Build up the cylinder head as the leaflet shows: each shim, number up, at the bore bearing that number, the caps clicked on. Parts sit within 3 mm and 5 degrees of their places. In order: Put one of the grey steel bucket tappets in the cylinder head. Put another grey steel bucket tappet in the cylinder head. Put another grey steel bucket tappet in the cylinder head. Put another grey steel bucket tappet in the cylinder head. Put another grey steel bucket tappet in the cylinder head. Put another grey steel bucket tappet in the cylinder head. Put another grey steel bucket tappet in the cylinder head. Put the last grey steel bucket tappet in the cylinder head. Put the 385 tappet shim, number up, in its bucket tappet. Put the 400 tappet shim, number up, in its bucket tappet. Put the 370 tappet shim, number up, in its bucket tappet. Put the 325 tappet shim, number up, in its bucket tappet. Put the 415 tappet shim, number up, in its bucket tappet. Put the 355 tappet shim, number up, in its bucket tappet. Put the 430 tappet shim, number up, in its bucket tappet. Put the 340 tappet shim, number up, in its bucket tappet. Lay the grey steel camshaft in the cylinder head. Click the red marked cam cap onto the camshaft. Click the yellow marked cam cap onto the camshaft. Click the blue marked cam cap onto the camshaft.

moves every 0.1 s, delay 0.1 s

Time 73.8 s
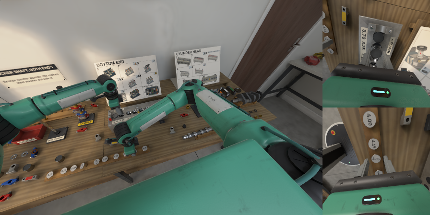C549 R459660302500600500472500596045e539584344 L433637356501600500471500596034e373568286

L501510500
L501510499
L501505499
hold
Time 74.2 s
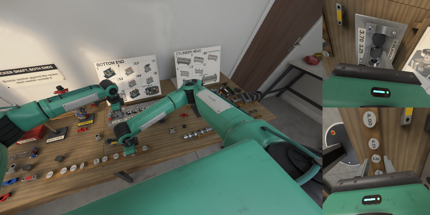C549 R459660302500600500472500596045e539584344 L433643356501600500471500596034e374571286

hold
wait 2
L500499499500500500511
hold
hold
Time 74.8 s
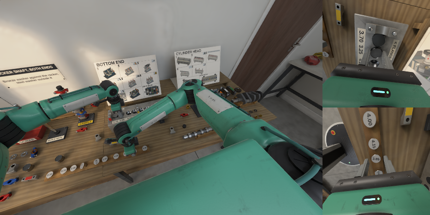C549 R459660302500600500472500596045e539584344 L433644356501600500471500596044e374572286

L501499499
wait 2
L501491499
L500480499
L499466498
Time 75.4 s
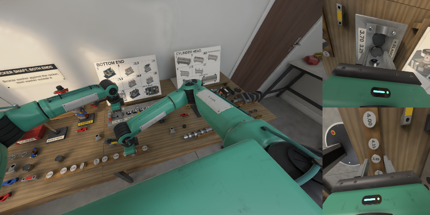C549 R459660302500600500472500596045e539584344 L433641356501600500471500596045e374571286

L495459493e492479496
L481468482e480482483
L467485472500500500503e471493471
L460500467e468499464
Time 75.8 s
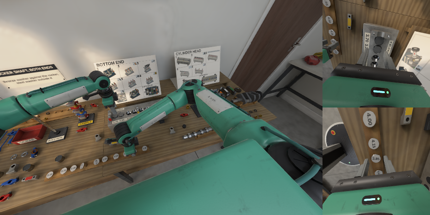C549 R459660302500600500472500596045e539585344 L426628351501600500471500596045e368564282

L459508466
L461512467
L461514466
L461514467
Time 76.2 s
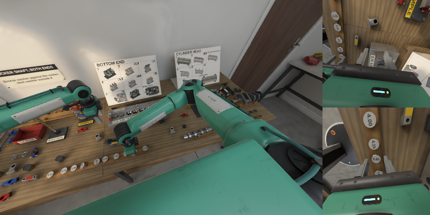C549 R459660302500600500472500596045e539585344 L408632337501600501471500596048e355564265

L461514467500500501503e481500461
L461515467
L462514468
L461514467
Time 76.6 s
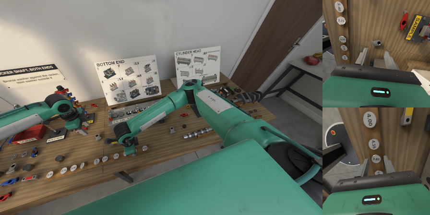C549 R459660302500600500472500596045e539584344 L390638323500600501471499596051e345565246

L461514467
L461514467
L461514467499500500503
L462514467
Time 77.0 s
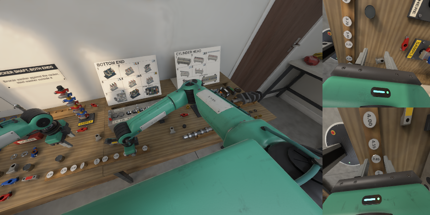C549 R459660303500600500472500596045e539584344 L372645308500600500471500596052e340566227

L462515468e497495465
L466521472e499498474
L473526477e500501483
L485524486
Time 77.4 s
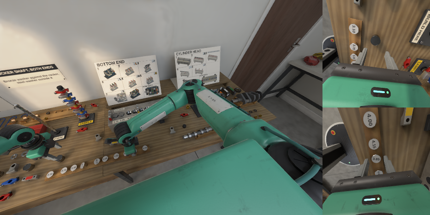C549 R459660303500600500472500596045e540585344 L356654296500600500471500596054e338565212

L495518495
L501510499
L502502500
hold
